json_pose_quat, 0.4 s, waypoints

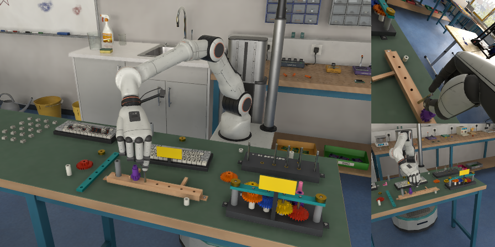R 725 -185 942, 5 3 -100, 84 53 6, 6, tips 21 47 177, 22 86 178, 8 62 105, -14 57 94, -31 55 84. Base. Camera 1560 249 1513, -86 -30 -41, -32 95 0
{"arm": {"position": [0.725, -0.185, 0.942], "rotation": [0.015, 0.483, 0.875, 0.024], "gripper": 0.006, "thumb": [0.021, 0.047, 0.177], "index": [0.022, 0.086, 0.178], "middle": [0.008, 0.062, 0.105], "ring": [-0.014, 0.057, 0.094], "little": [-0.031, 0.055, 0.084]}, "base": [0.000, 0.000, 0.000]}

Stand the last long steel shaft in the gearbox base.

{"arm": {"position": [0.724, -0.186, 0.942], "gripper": 0.000, "thumb": [0.021, 0.052, 0.177], "index": [0.023, 0.081, 0.178], "little": [-0.030, 0.056, 0.084]}}
